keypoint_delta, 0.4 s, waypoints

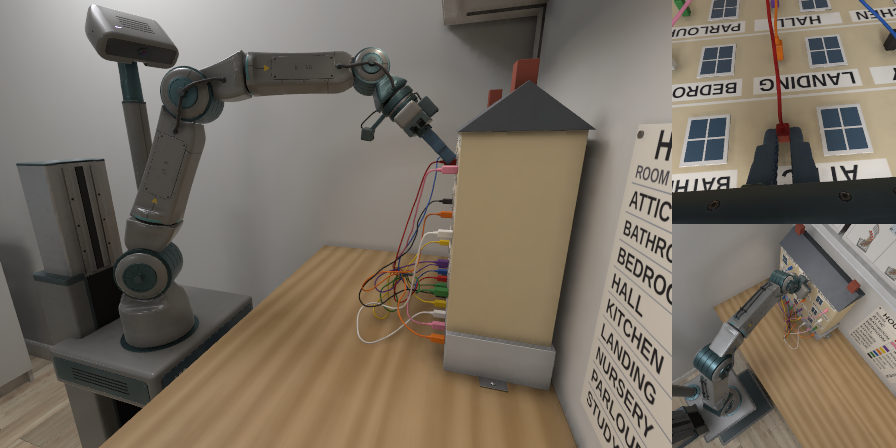R 216 48 659, 66 72 -22, 31 0 95, 11. Base. Camera 1268, 0 26 96, 100 2 0

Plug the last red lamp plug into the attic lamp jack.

R498500500496500489504500512 B500500500
